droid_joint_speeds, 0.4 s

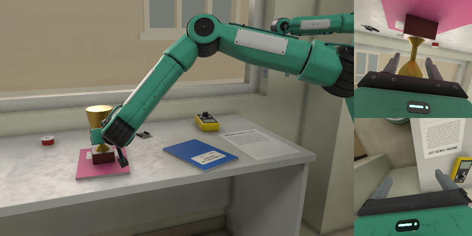R joints 111 5 -99 81 -69 87 -106, 572 85 1014, 0 0 -100, 0 100 0, 110. L joints 117 52 127 74 118 77 46, 439 874 856, 92 12 -38, -13 99 0, 65. Torso joints 537. Camera -514 945 1198, 90 -32 -29, -33 -94 0

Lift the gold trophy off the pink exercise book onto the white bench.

[0.00, 0.00, 0.00, 0.00, 0.00, 0.00, 0.00, 0.00, -0.15, 0.01, 0.22, -0.19, 0.01, -0.16, 0.06, 0.41, 0.000]
